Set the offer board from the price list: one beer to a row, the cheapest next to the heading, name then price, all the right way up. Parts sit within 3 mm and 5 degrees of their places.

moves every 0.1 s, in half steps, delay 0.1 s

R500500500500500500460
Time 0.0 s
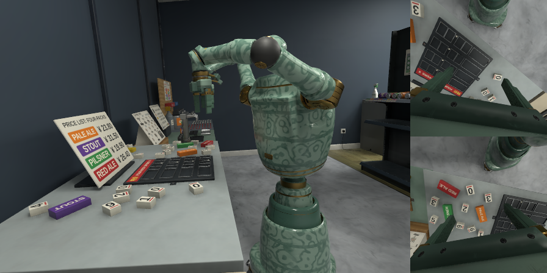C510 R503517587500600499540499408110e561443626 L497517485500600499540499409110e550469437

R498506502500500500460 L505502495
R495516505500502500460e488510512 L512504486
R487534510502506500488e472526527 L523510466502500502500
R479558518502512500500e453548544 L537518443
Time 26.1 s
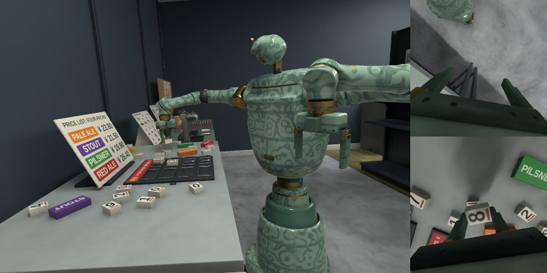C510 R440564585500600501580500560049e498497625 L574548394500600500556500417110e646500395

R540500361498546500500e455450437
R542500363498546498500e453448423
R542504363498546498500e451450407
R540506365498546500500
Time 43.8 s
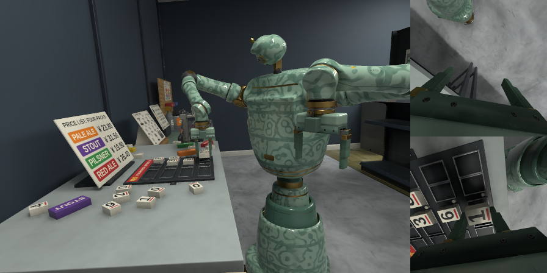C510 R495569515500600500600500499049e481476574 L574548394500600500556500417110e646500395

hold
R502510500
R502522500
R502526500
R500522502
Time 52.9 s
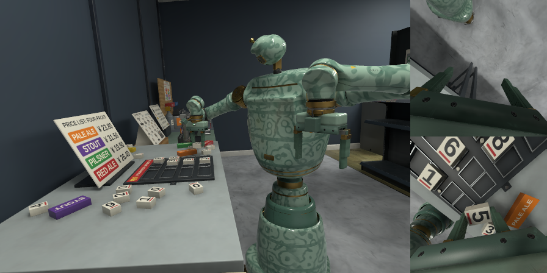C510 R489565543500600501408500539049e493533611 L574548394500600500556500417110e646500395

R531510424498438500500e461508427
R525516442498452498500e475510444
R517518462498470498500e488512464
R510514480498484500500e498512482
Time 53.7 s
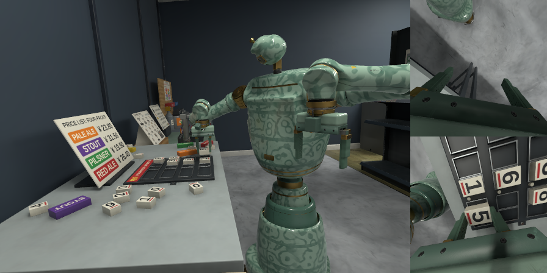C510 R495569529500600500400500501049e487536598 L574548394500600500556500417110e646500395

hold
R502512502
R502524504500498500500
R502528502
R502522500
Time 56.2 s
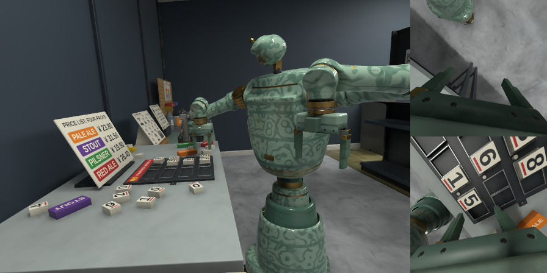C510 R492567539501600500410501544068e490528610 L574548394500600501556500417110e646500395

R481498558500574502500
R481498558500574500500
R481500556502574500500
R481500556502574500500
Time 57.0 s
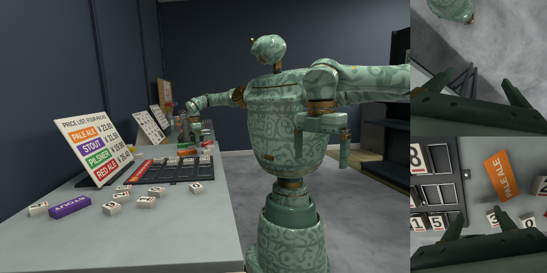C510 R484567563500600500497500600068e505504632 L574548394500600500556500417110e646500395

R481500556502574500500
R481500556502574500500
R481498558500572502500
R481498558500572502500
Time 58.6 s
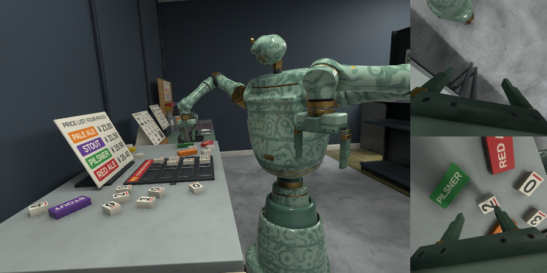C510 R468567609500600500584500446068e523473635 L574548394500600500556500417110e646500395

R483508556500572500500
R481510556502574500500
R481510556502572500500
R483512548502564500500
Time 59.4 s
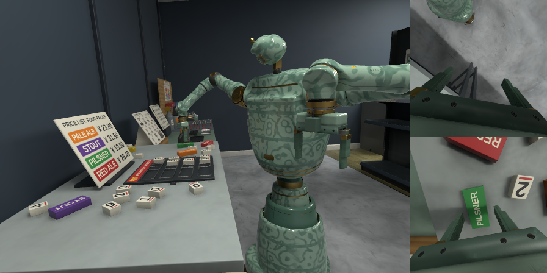C510 R462573627500600500518500402068e520475634 L574548394500600500556500417110e646500395

R500506502
hold
hold
hold
R498508500
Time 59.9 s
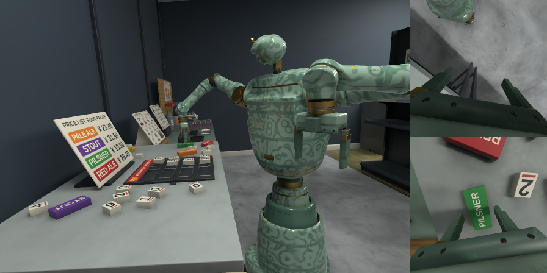C510 R462573627500600500517500402068e519475634 L574548394500600500556500417110e646500395

R496516498
R498524498
R500526500
R502524502
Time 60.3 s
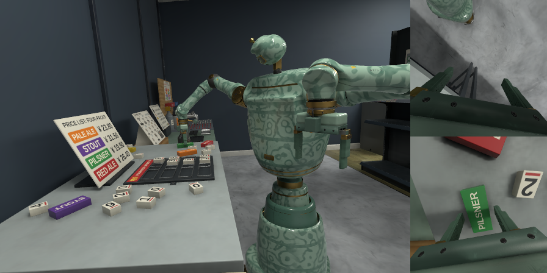C510 R461578627500600500517500402068e517478634 L574548394500600500556500417110e646500395

R500518500
R500508500
hold
hold
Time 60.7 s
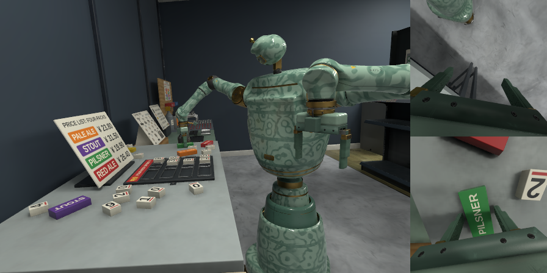C510 R461580627500600500517500402068e517479634 L574548394500600500556500417110e646500395

R502500500500500500467
hold
hold
hold
hold
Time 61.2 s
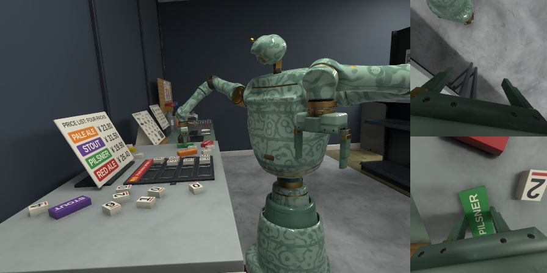C510 R461580627500600500517500402049e517479634 L574548394500600500556500417110e646500395

hold
Re506508506
Re512516512
Re516522516
Re516524516
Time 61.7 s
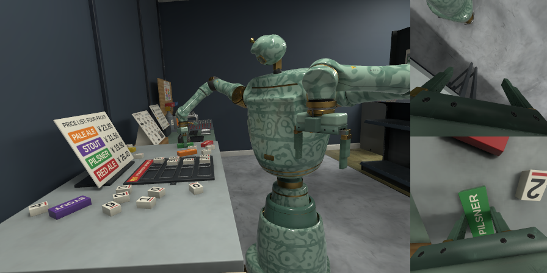C510 R461580627500600500517500402049e518482636 L574548394500600500556500417110e646500395

Re516526516
Re516526514
R500496500e518524514
R500476500e518508510
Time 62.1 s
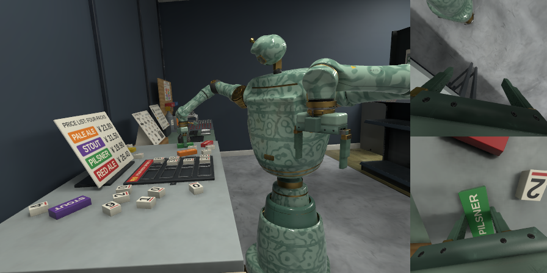C510 R461580627501600500518500402049e522487640 L574548394500600500556500417110e646500395

R500454500
R500444490500498500500
R494448474500492500500
R489458446500484500500
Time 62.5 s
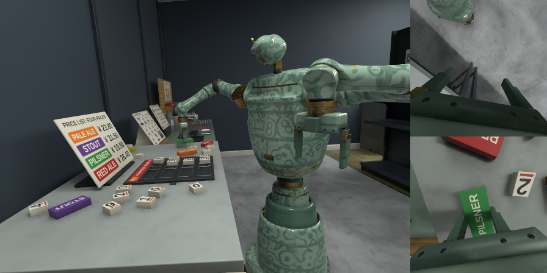C510 R461570625500600500520500402049e525485640 L574548394500600500556500417110e646500395

R485468416500478500500
R482476388500470500500
R476482370500464500500
R474490360500460500500
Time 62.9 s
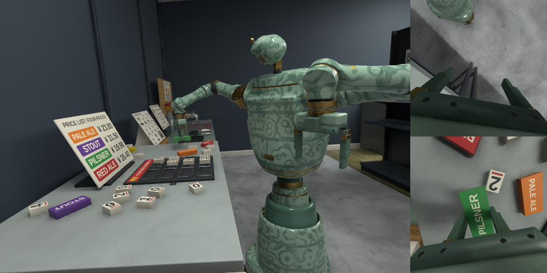C510 R457565603500600501539500408049e517489638 L574548394500600500556500417110e646500395

R474496358498460500500
R476500358498462500500
R476500360498462500500
R474500360500462500500e417604409
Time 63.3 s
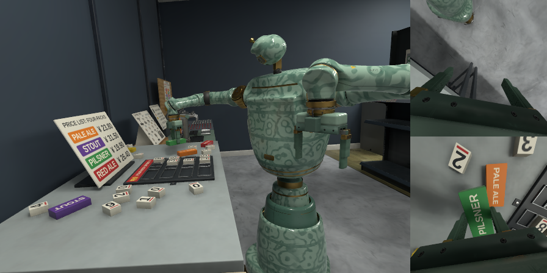C510 R452564574501600500563499423049e500510627 L574548394500600500556500417110e646500395

R474500358500460502500
R474498358500460502500
R476500358500460502500
R476500360500460502500
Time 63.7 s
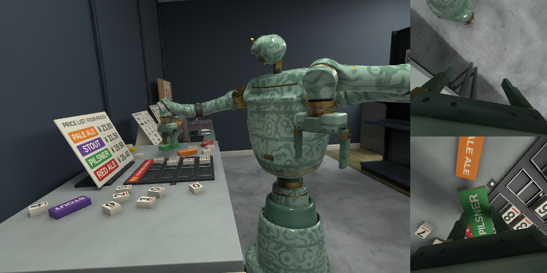C510 R446564544501600500583500444049e485524603 L574548394500600500556500417110e646500395

R476500360500460500500
R476500360498462500500
R476502360498462502500
R476504360498460502500
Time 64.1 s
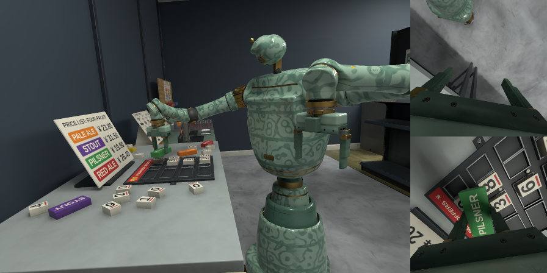C510 R441564515501600500595499469049e478527574 L574548394500600500556500417110e646500395

R476504362500460502500
R478508376500466502500
R481514396498472504500
R487518430498480504500
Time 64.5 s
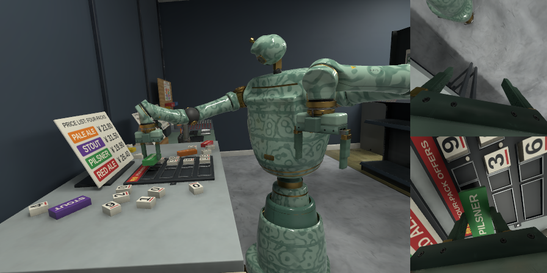C510 R437566488501600501600499493049e482523543 L574548394500600500556500417110e646500395

R491520460498488504500
R492516484498494502500
hold
R498504502
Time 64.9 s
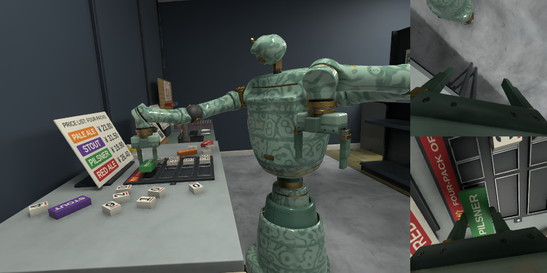C510 R436569483500600500600500500049e485521536 L574548394500600500556500417110e646500395

hold
hold
hold
R504512506
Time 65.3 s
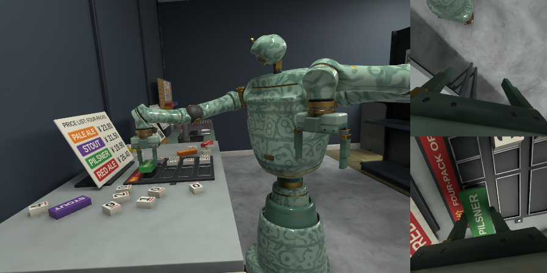C510 R436569483500600500600500499049e485521536 L574548394500600500556500417110e646500395

R506522508
R504528508
R502522504
R502520502
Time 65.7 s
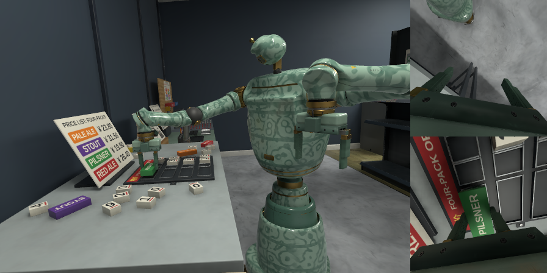C510 R436574484500600500600500499049e485524538 L574548394500600500556500417110e646500395

R502518500
R502514500
R500514502
hold
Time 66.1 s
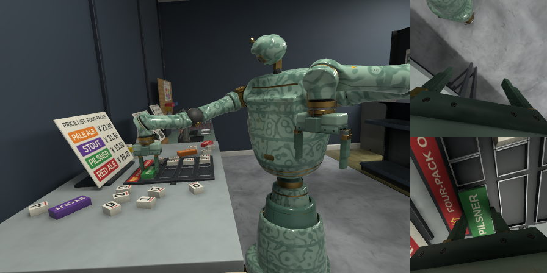C510 R436577484500600500600500499049e485525537 L574548394500600500556500417110e646500395

R500504502
hold
hold
R500502502500500500513
hold
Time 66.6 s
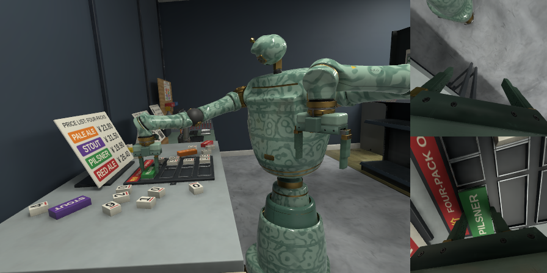C510 R436577484500600501600500499062e485525537 L574548394500600500556500417110e646500395

R500498502
R500490502
R500474500
R502458502500500500506
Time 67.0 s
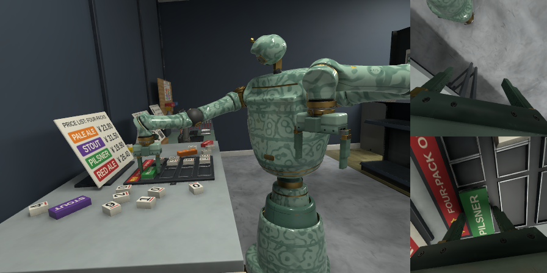C510 R436576484500600500600500499062e485525537 L574548394500600500556500417110e646500395

R504452510500494500500
R510458524500486500500
R517474546500470500500
R525490570500456498500
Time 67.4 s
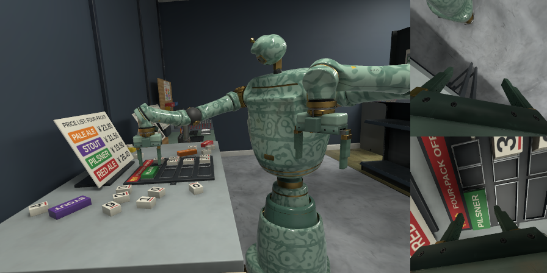C510 R438567488499600500599501510068e482526545 L574548394500600501556500417110e646500395

R533498594500442498500
R539500609500432498500
R540500615502428498500
R542500617502428498500e504508626
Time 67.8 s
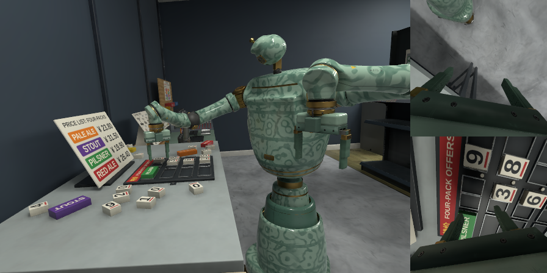C510 R445567509499600499585501553068e480533570 L574548394500600501556500417110e646500395

R542502617502428496500
R542502617502426496500
R540500615502426496500
R540500615502428498500
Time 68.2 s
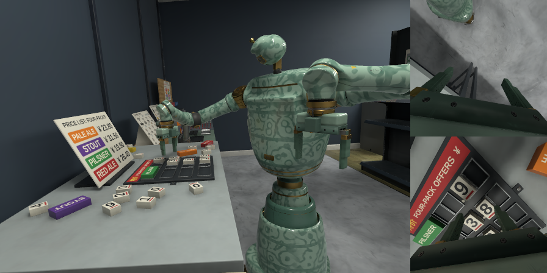C510 R453567533499600500547501588068e485534595 L574548394500600501556500417110e646500395

R542502615502428498500e551500607
R542506615502428498500e561500603
R538508611502430498500e565494595
R537510605502434496500e567474593
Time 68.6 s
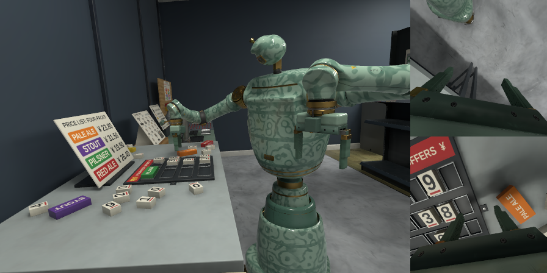C510 R461568556499600499499501600068e497534616 L574548394500600501556500417110e646500395

R535514594502440496500e565470581
R531514582502446498500e565492563
R523516564502458500500e556518537
R513518542502474498500
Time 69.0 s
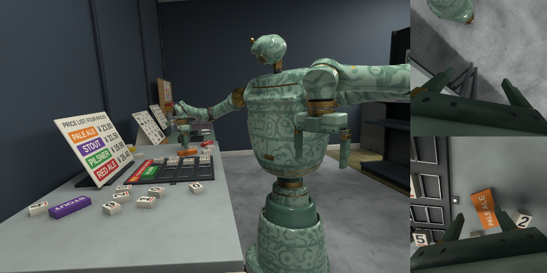C510 R468571573499600500462500592068e510533629 L574548394500600501556500417110e646500395

R506516522502488498500
hold
R502504504
R502500502500500500500
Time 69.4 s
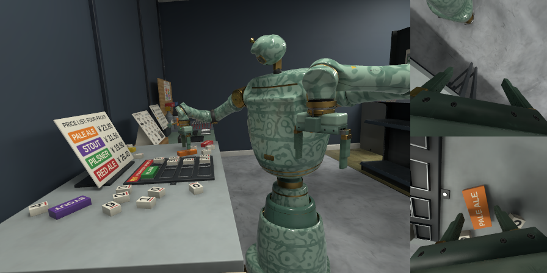C510 R468573575500600500457500590068e513535630 L574548394500600500556500417110e646500395

hold
R500500500
hold
hold
R502508500
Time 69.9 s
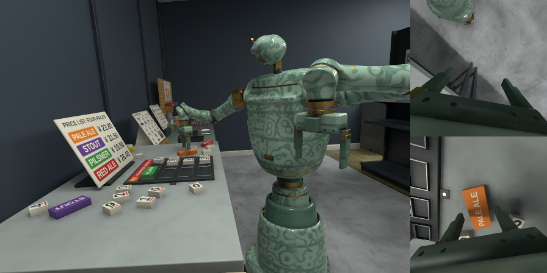C510 R468573575500600500457500590068e513536630 L574548394500600500556500417110e646500395

R504518500
R504526500
R502528500
R500524500
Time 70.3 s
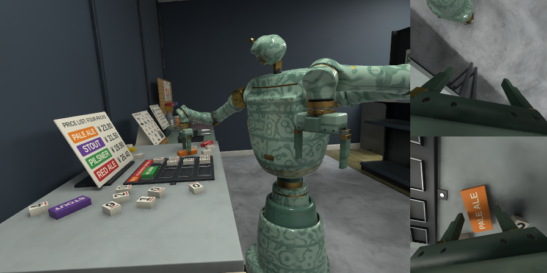C510 R469578575500600500457500590068e515540629 L574548394500600500556500417110e646500395

R500516500
R502508500
hold
R500500500
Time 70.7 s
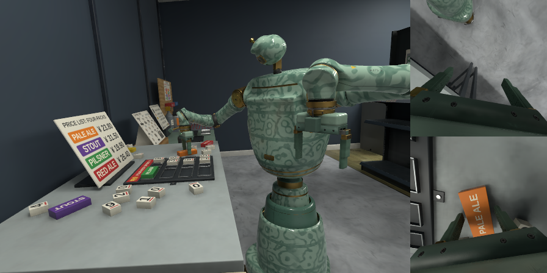C510 R469580575500600500457500590068e516542628 L574548394500600500556500417110e646500395

R500500500500500500467
hold
hold
hold
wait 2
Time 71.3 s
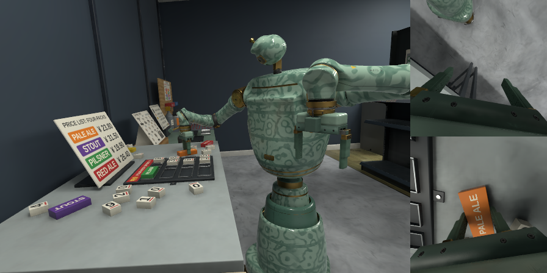C510 R469580575500600500457500590049e516542628 L574548394500600500556500417110e646500395

hold
hold
R500474500
R500450498
R498440490500506500500
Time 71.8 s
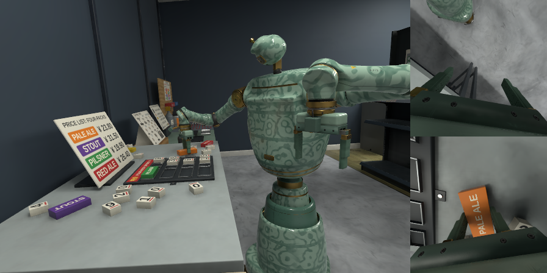C510 R469576575500600500457500590049e514537629 L574548394500600500556500417110e646500395

R498448478500514500500e466446504
R495460456500528500500e454444491
R491470438498540500500e444456473
R489478428498548500500e443484455
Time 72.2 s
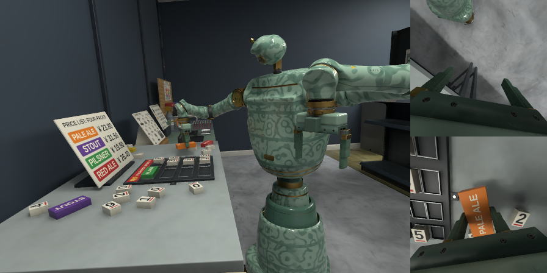C510 R468567567500600501474499597049e504525627 L574548394500600500556500417110e646500395

R489484420498552500500e445514441
R487490412498554502500
R485494400498560502500
R485496390498568502500
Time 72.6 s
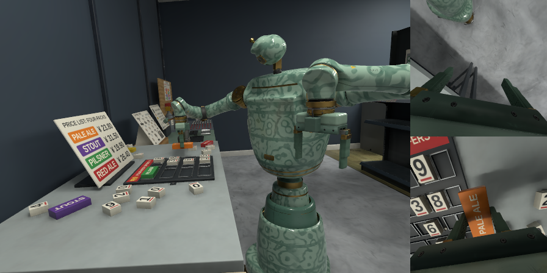C510 R465565549500600500513500599049e493529613 L574548394500600500556500417110e646500395

R484498384500572502500
R484498384500572502500
R486498384498572502500
R486498384498572502500e469500394
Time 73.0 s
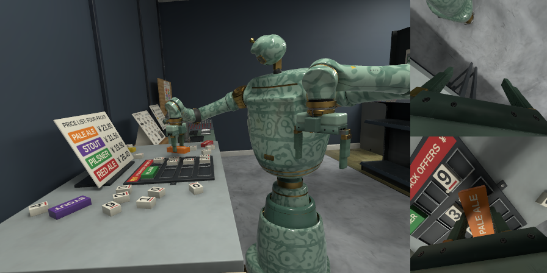C510 R462565525500600501561499579049e482529592 L574548394500600500556500417110e646500395

R486500384498572502500
R486500384498572500500
R484502384498572502500
R486504388498570502500
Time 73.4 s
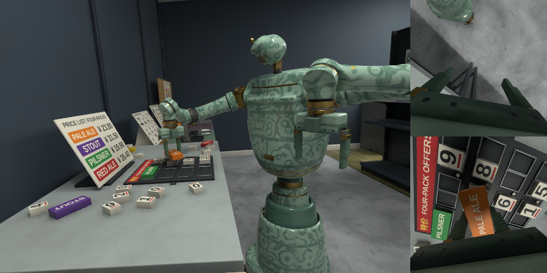C510 R458565502501600501592499539049e478527569 L574548394500600500556500417110e646500395

R487510402498562502500
R491514420498550502500
R495520446498534502500
R496518468498520502500
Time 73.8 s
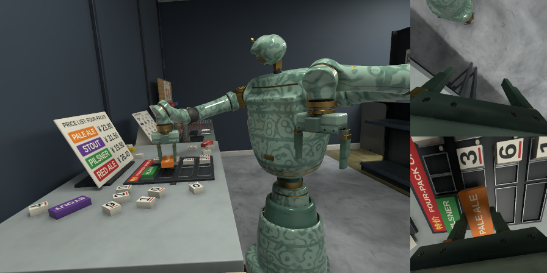C510 R456567485500600501600500503049e480525552 L574548394500600500556500417110e646500395

R498514486e508516486
R500506496498502500500
R502502500
hold
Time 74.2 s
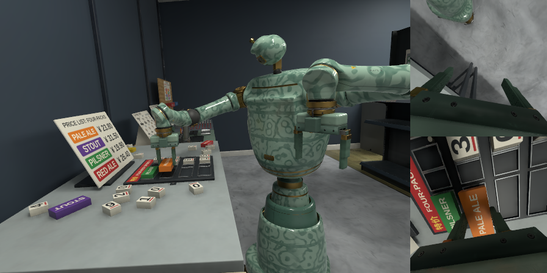C510 R456569483500600500600500499049e481527550 L574548394500600500556500417110e646500395

hold
hold
R502512500496500500500
R502522502494500500500
R502524502
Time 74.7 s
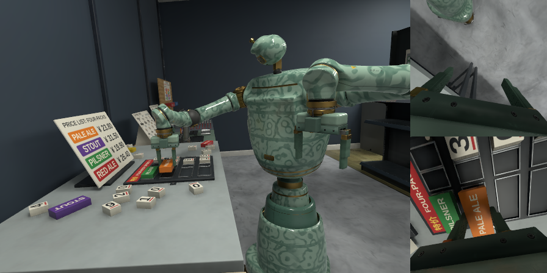C510 R456572483500600498600500500049e481529551 L574548394500600500556500417110e646500395

R502520502
R502520500
R500518500
R500514500
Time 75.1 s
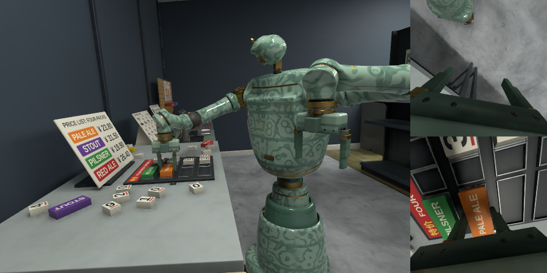C510 R456576483500600498600500499049e482531551 L574548394500600500556500417110e646500395

R502512500
R502510500
hold
hold
